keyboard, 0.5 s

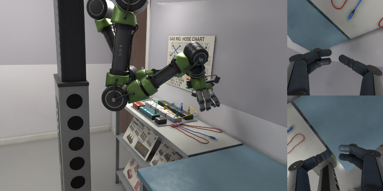R 255 270 859, 24 94 -23, -9 -21 -97, 16, tips 0 -17 130, 12 16 131, -12 16 130. L 380 307 1060, 42 70 -58, 54 32 78, 16, tips 0 17 129, 12 -16 131, -12 -16 131. Base. Camera 1334, 1 24 97, 100 -3 0

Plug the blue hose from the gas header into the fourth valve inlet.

L> d1 f79 s2
